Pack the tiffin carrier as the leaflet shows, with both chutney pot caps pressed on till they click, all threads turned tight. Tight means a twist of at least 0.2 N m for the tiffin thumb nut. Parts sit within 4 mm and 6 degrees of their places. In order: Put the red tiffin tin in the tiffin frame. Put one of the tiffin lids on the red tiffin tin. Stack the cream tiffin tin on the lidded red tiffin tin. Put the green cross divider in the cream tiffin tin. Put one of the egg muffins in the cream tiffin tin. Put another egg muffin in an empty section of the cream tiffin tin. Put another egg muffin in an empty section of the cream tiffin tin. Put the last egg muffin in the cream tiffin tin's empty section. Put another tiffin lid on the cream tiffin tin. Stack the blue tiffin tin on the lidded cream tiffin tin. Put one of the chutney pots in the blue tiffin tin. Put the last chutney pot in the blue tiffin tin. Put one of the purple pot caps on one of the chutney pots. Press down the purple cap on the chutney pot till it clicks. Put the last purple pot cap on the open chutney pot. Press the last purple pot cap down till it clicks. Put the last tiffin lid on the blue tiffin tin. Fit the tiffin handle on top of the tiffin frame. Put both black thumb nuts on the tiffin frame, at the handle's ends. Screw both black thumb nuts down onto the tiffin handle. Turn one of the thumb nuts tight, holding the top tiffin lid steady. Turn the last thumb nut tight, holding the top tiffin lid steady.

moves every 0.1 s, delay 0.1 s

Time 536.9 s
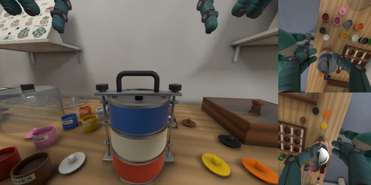C514 R536479293499600500513500401036t500473646i512526647m488527646e600441260 L466480292500600500497500600040t500529645i512472646m488472646e396444277 E509514

hold
hold
hold
hold
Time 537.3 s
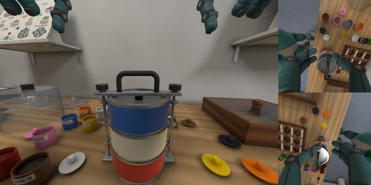C514 R536479293499600500513500401036t500473646i512526647m488527646e600441260 L466480292500600500497500600040t500529645i512472646m488472646e396444277 E509514

done
